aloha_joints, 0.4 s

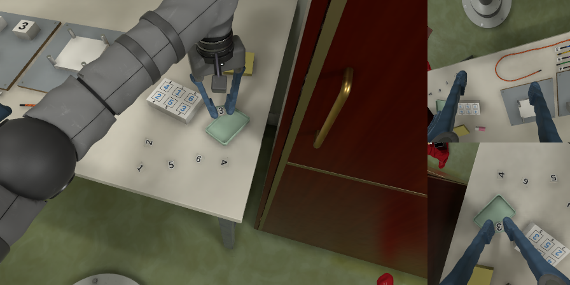R joints 68 -7 52 44 81 125 79, 666 -370 63, -11 -5 -99, -49 87 1, 19. L joints 92 15 -81 94 135 -123 96, 492 -12 237, 0 0 -100, 44 90 0, 124. Camera 314 -488 582, 45 19 -87, 27 -96 -7
[1.597, 0.261, -1.410, 1.645, 2.357, -2.154, 1.680, 1.00, 1.185, -0.114, 0.904, 0.769, 1.420, 2.176, 1.370, 0.15]

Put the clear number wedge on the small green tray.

[1.598, 0.260, -1.411, 1.645, 2.358, -2.154, 1.681, 1.00, 1.152, -0.117, 0.913, 0.799, 1.446, 2.108, 1.182, 0.00]
